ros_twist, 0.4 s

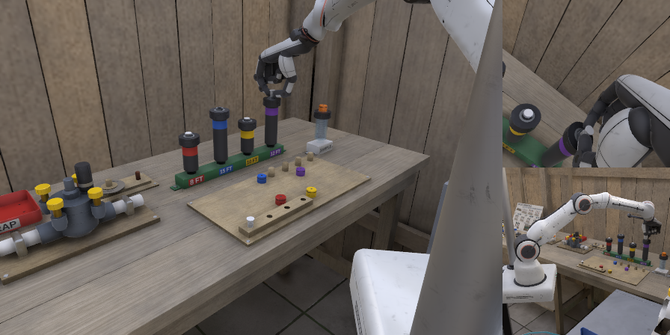R 807 360 967, 7 9 -99, 57 81 11, 2, tips 25 49 154, 26 82 157, 9 63 94, -13 59 84, -30 58 76. Base. Camera -270 280 1218, 90 12 -41, 13 -99 1

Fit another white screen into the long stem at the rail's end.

twist: {linear: {x: 0.000, y: 0.000, z: 0.000}, angular: {x: 0.00, y: 0.00, z: 0.00}}
gripper: {position: 0.018}
thumb: {thumb_x: -0.001, thumb_y: -0.023, thumb_z: 0.001}
index: {index_x: -0.002, index_y: 0.019, index_z: -0.001}
middle: {middle_x: 0.000, middle_y: 0.005, middle_z: 0.015}
ring: {ring_x: -0.002, ring_y: -0.003, ring_z: 0.010}
little: {little_x: -0.002, little_y: -0.003, little_z: 0.007}
cmd_vel: {linear: {x: 0.000, y: 0.000}, angular: {z: 0.000}}
